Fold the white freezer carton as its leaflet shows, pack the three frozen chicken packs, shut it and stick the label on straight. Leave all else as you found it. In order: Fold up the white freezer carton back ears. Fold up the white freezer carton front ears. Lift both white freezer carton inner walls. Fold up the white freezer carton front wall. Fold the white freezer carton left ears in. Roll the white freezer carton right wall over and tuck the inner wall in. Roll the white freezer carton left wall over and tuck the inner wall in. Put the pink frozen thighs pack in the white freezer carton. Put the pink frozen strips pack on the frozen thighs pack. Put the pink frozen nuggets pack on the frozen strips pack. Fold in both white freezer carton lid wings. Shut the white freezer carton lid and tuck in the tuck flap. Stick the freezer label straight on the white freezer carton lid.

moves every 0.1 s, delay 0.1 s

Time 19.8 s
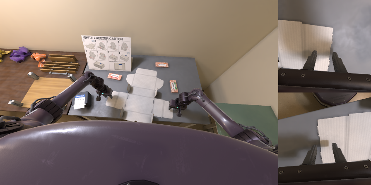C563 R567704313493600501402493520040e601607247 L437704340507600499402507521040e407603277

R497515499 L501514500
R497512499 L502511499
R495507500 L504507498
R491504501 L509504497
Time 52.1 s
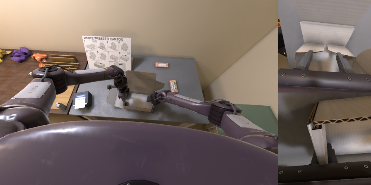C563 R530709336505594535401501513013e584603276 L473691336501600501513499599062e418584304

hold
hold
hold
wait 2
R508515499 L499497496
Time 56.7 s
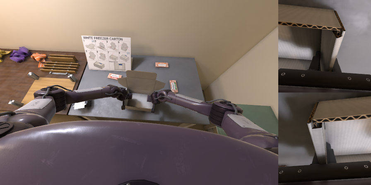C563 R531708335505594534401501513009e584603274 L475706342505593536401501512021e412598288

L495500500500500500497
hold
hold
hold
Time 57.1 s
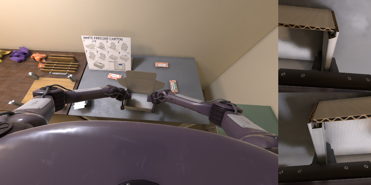C563 R530708335505594534401501512009e584603274 L474706342506593536401502513013e412597289

hold
hold
L496502501501500501500
L496503501
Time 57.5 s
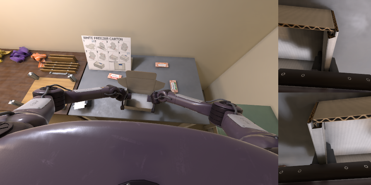C563 R530708335505594534401501512009e584603274 L474706342506593535401502513012e412597289

L496502500501500501500
hold
hold
R500499500500500500500 L500500500500500500500
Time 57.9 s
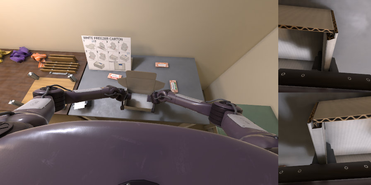C563 R530708335505594534401501512009e584603275 L474706342506593536401501513012e412597289

hold
R500499499
hold
hold
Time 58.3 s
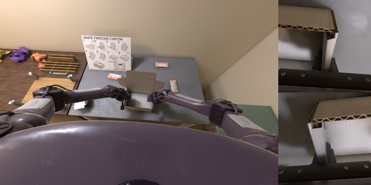C563 R531708335505594534401501512009e585603274 L474706341506593536401502513012e412597288

L498502501501499501500
L496504502502498502500
L496507501
L496510500
L495513499
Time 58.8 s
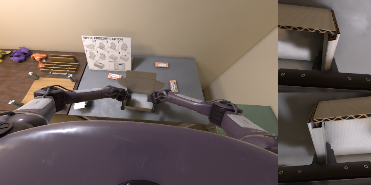C563 R530708336505594533401501513009e584603275 L473707342505593537401500512012e412597289

L495514498
L494515498
L494516498
L494516498502500500488
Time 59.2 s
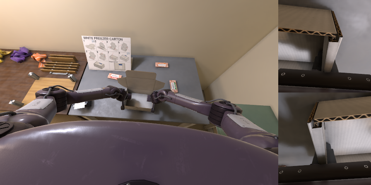C563 R530708336505594533401500513009e584603275 L473708343504593536401500511012e413598289

L494516499
hold
hold
hold
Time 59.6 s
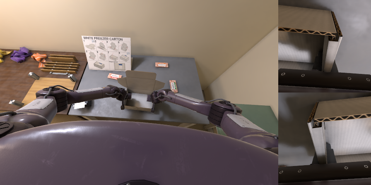C563 R530708336505594533401500513009e583603276 L473708343505594535401501511010e413598290

hold
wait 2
R500498501 L499500500500500500500
hold
L500501501
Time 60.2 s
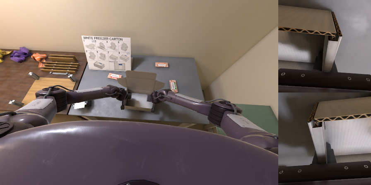C563 R530708336504594533401500513009e584603275 L473708342505594534401501512009e413598289

R500498498
hold
hold
R500499499 L500499499500500500500
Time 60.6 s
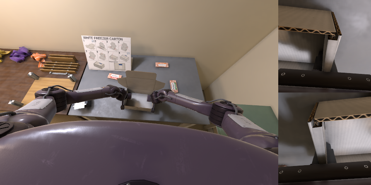C563 R531708335505594533401501513009e585603274 L474708342505594534401501512009e413598288

hold
hold
hold
R500499499501499500525 L501499499500500500525
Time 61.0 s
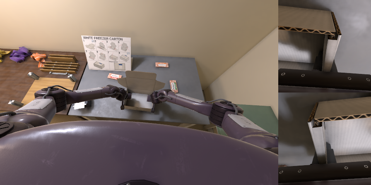C563 R531708335505594533401501513009e585603274 L474708342505594534401501512009e413598288

hold
hold
hold
hold
